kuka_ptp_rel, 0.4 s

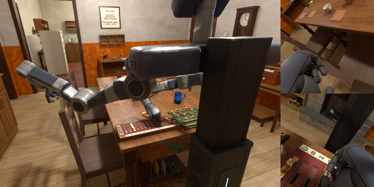R joints -12 68 -94 37 102 -111 -129, 391 -19 806, -10 -29 -95, -99 -8 13, 2, tips 19 34 106, 19 56 107, 7 45 63, -10 43 56, -22 42 51. L joints 51 72 11 42 28 -107 -73, 491 588 1013, 0 -1 -100, -88 47 0, 13, tips 17 -27 107, 17 -67 108, 6 -43 74, -10 -40 66, -21 -39 60. Torso joints 575. Base. Camera -449 394 1375, 88 -30 -36, -32 -95 -1

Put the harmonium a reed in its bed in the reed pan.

R: PTP_REL {A1 -0.23, A2 -0.58, A3 -0.07, A4 -0.43, A5 -0.63, A6 0.82, A7 -0.74}
R: GRIP(0.0)
L: PTP_REL {A1 0.02, A2 0.02, A3 0.00, A4 -0.08, A5 0.00, A6 0.03, A7 -0.03}
L: GRIP(13.3)
